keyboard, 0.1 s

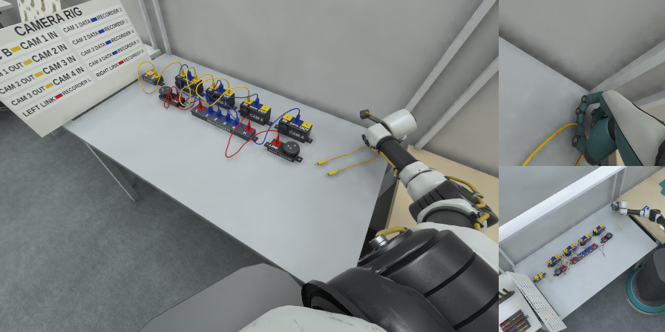R 513 621 565, 3 100 -3, 67 0 74, 0, tips 20 38 106, 25 51 107, 6 43 64, -10 40 58, -21 40 52. Base. Head -29 50. Camera 1402, 2 80 60, 100 -3 0

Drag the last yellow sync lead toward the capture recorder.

> r5
